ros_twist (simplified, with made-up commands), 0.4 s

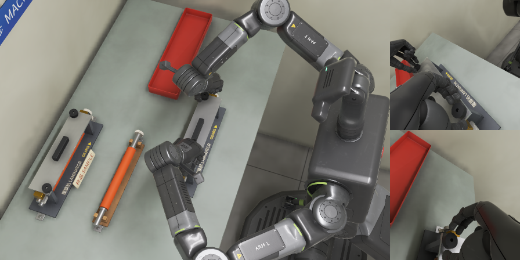R 488 -127 125, 0 0 -100, -28 -96 0, 35, tips 15 22 124, 24 72 125, 6 72 126, -10 40 66, -22 39 60. L 442 135 126, 0 0 -100, 28 96 0, 35, tips 15 -22 124, 24 -72 125, 6 -72 126, -10 -40 66, -21 -39 60. Base. Camera 219 784 1456, 16 -49 -85, -95 -33 1

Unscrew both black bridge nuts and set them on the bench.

right_twist: {linear: {x: -0.003, y: -0.005, z: -0.001}, angular: {x: -0.01, y: 0.00, z: -2.07}}
right_gripper: {position: 0.035}
right_thumb: {thumb_x: 0.000, thumb_y: 0.000, thumb_z: 0.000}
right_index: {index_x: 0.000, index_y: 0.000, index_z: 0.000}
right_middle: {middle_x: 0.000, middle_y: 0.000, middle_z: 0.000}
right_ring: {ring_x: 0.000, ring_y: 0.000, ring_z: 0.000}
right_little: {little_x: 0.000, little_y: 0.000, little_z: 0.000}
left_twist: {linear: {x: 0.004, y: 0.001, z: -0.001}, angular: {x: 0.01, y: 0.00, z: -2.07}}
left_gripper: {position: 0.034}
left_thumb: {thumb_x: 0.000, thumb_y: 0.000, thumb_z: 0.000}
left_index: {index_x: 0.000, index_y: 0.000, index_z: 0.000}
left_middle: {middle_x: 0.000, middle_y: 0.000, middle_z: 0.000}
left_ring: {ring_x: 0.000, ring_y: 0.000, ring_z: 0.000}
left_little: {little_x: 0.000, little_y: 0.000, little_z: 0.000}
cmd_vel: {linear: {x: 0.000, y: 0.000}, angular: {z: 0.000}}
